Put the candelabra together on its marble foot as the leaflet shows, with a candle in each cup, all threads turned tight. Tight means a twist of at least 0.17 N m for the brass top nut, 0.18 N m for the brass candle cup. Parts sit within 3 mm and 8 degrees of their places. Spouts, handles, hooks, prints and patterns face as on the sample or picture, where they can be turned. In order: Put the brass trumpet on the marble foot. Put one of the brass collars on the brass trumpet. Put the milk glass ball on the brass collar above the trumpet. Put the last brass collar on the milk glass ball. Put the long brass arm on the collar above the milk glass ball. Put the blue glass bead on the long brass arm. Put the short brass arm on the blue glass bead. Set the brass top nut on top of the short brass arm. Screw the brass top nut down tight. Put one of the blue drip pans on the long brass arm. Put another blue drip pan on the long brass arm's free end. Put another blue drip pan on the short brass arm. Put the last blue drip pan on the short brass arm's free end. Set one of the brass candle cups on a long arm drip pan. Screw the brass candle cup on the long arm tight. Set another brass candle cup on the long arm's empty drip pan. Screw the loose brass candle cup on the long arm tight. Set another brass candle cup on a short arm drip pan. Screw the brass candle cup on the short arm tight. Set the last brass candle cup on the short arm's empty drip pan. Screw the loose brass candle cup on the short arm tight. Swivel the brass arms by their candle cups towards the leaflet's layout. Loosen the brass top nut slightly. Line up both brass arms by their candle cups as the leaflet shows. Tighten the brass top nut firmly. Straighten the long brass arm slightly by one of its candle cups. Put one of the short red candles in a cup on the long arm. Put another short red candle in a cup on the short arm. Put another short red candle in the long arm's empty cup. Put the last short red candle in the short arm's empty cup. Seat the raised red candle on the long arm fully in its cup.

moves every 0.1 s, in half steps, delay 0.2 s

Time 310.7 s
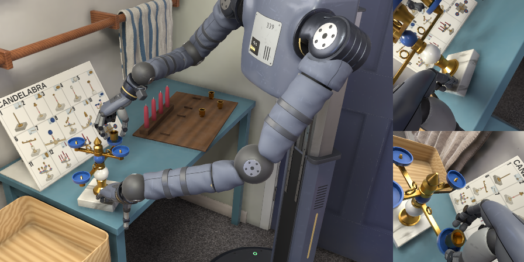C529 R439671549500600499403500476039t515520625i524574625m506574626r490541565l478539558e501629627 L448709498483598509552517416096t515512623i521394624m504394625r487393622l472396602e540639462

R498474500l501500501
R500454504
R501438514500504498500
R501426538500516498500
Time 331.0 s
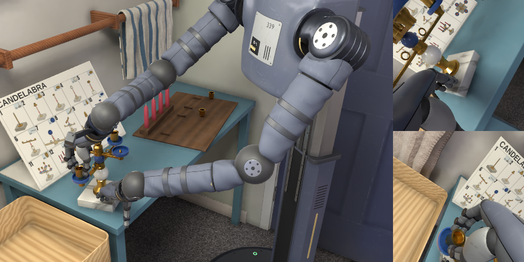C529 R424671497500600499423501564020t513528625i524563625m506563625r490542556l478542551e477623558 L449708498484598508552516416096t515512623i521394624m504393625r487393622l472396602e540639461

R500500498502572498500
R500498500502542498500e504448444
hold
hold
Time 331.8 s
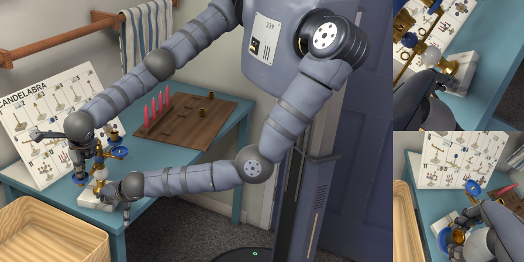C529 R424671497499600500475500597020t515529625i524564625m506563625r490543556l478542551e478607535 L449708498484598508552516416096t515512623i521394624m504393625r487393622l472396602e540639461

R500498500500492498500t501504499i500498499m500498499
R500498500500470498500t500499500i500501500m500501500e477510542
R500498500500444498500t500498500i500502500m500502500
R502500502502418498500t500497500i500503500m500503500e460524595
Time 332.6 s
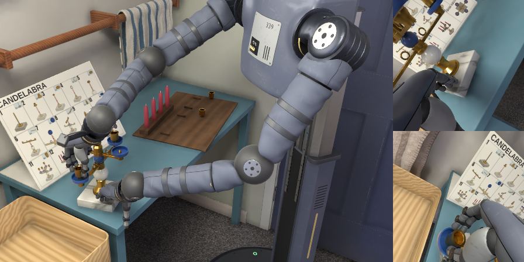C529 R423671497499600500425499566027t515526625i524568625m506568626r490543556l478542551e469612556 L448708498484598508552516416096t515512623i521394624m504393625r487393622l472396602e540639461

R502500500500388500500l500499503
R502500500498386500500r500500504e481468593
R502498500498388498500r500500502l500500502
R498496498498402498500r500500502l500500502
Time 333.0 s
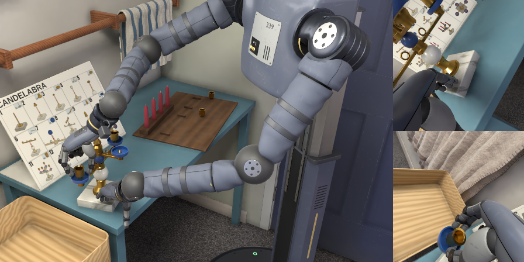C529 R424672497500600501403500476032t515523625i524570625m506571626r490540563l478539556e464611579 L449708498484598508552516416096t515512623i521394624m504393625r487393622l472396602e540639461

R498498498498420500500r500500502
R498498498498430500500l501500502
R498498498498434498500r500500501
R496496500500438500500l501500502
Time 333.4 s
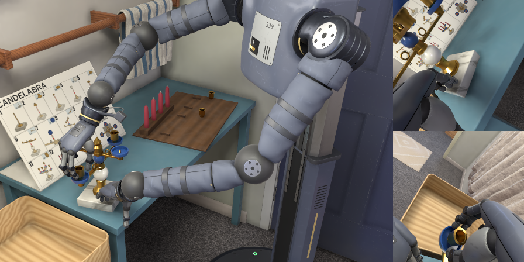C529 R424672497500600501436500423032t515523625i524570625m506571626r490540565l478539558e461603591 L449708498484598508552516416096t515512623i521394624m504393625r487393622l472396602e540639461

R496498500500440500500l500500501
R498498498500440500500
R502500498500434500500
R502498498498426500500
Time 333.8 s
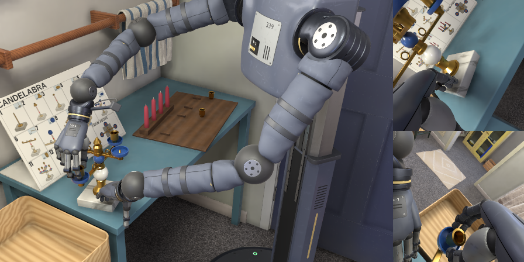C529 R424671497500600501485501401032t515523625i524570625m506571626r490540566l479539560e459599589 L449708498484598508552516416096t515512623i521394624m504393625r487393622l472396602e540639461

R502500498498422500500
R500500500500426500500
R500500500500432500500
R502500498500454500500
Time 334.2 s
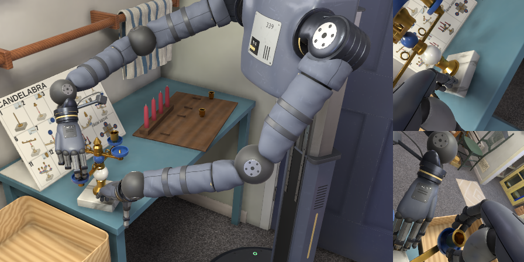C529 R424671497500600500539500408032t515523625i524570625m506571626r490540566l479539560e460603578 L449708498484598508552516416096t515512623i521394624m504393625r487393622l472396602e540639461

hold
hold
Rt500501500
hold
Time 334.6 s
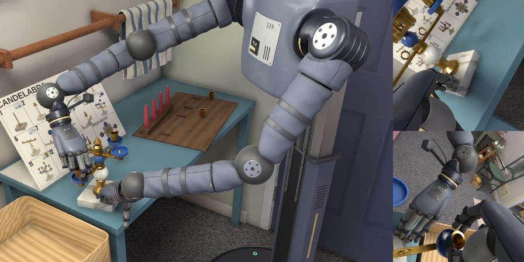C529 R424671496501600500562499422033t515523625i524570625m506571626r490540566l479539560e462601564 L449708497484598508552516416096t515512623i521394624m504393625r487393622l472396602e540639461

hold
R496498500502498502500t500506500i500495500m500494500
R494498502502496502500
Rt500506500i500495500m500494500
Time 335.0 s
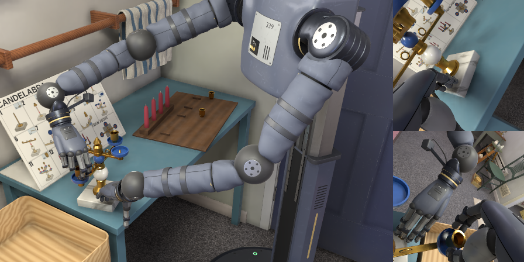C529 R424671497500600500562500422031t515524625i524570625m506570626r490540566l479539560e462601564 L449708498484598508552516416096t515512623i521394624m504393625r487393622l472396602e540639461

R500500500500498500500t500505500m500494500
Rt500500499i499500500m500494500
R500500500500506500500t500506498i499497499m500497498r500500499
R500500500500530500500t501511497i499494499m500496497r500500497l500500498
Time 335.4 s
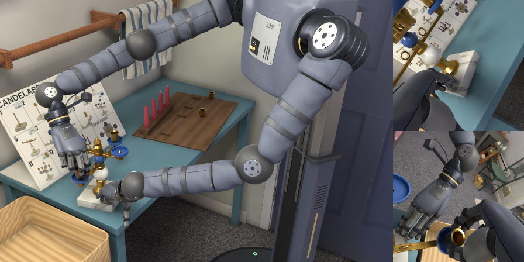C529 R423671497500600501564501423022t515528625i524566626m506564626r490540566l479539560e462601562 L449708498484598508552516416096t515512623i521394624m504393625r487393622l472396602e540639461

R498500502500556500500t501510498i500496499m500498498l501500497
R500498502498572500500t501511498i500496499m500497499r500500497
R502498502498580500500t501510497i499495498r500500497l501501497
R502498500500578500500t501510497i499494498m500496498r500500497
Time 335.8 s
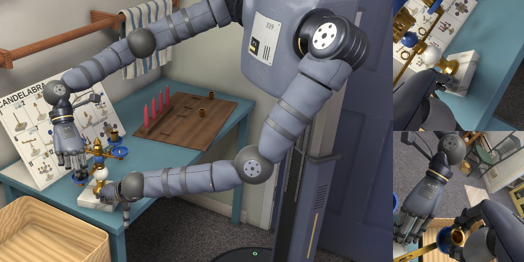C529 R423671497500600501539501408020t515529624i524565626m506563625r490540564l479539557e461603572 L448708498484598508552516416096t515512623i521394624m504393625r487393622l472396602e540639461

R502500498500572500500t502511497i499493498m500494498r500500497l500500498
R502498498498566500500t502513496i499492498m500494497r500500497l500500498
R502498498498564500500t502514496l500500498
R502500498500566498500t503514496r500501497l500501498
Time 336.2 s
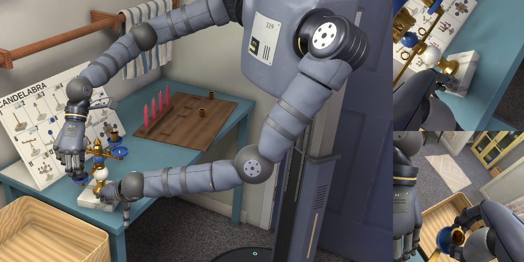C529 R423671497500600501483501401019t514530624i524565625m506563625r490540560l479540554e460602588 L449708498484598508552516416096t515512623i521394624m504393625r487393622l472396602e540639462

R502498498500568498500l500501498
R500498498500570500500m500494498
R500498496502576500500r499501499l500501499
R500498496502594500500
